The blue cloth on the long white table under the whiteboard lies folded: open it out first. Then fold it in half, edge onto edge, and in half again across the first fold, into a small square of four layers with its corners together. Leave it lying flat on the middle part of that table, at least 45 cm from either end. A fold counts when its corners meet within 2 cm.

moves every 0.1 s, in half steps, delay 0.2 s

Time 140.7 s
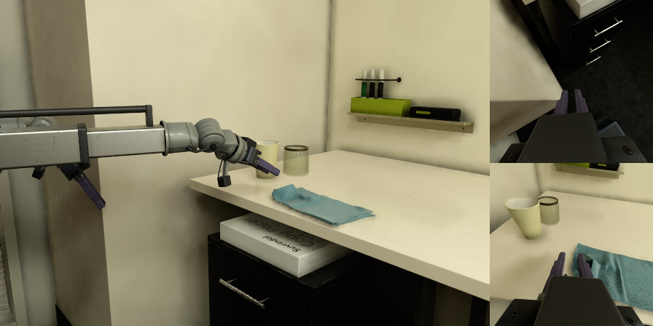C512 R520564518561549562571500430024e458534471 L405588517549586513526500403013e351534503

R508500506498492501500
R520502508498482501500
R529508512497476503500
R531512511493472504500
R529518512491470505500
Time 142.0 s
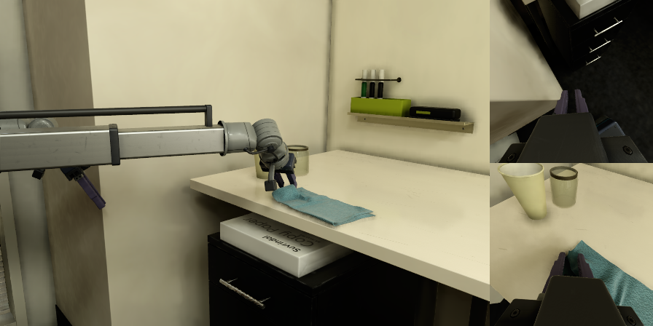C512 R531576522527568568593500464024e490534472 L405588517549586513526500403013e351534503

hold
R500498500
hold
hold
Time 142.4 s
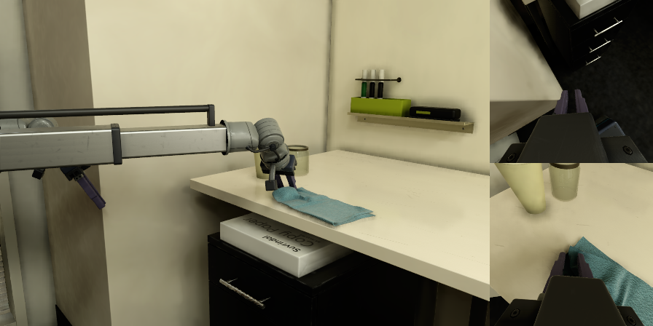C512 R531578522526571566593500464021e491534473 L405588517549586513526500403013e351534503

R498498501
hold
R498498501500500500503
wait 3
R500496500502500499497
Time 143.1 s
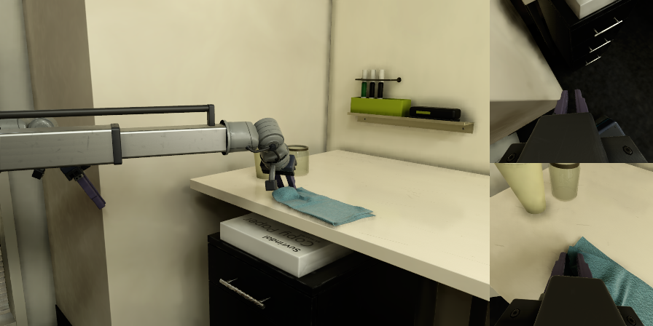C512 R531578522526571566593500464024e491534473 L405588517549586513526500403013e351534503

hold
hold
R498498501500500500509
hold
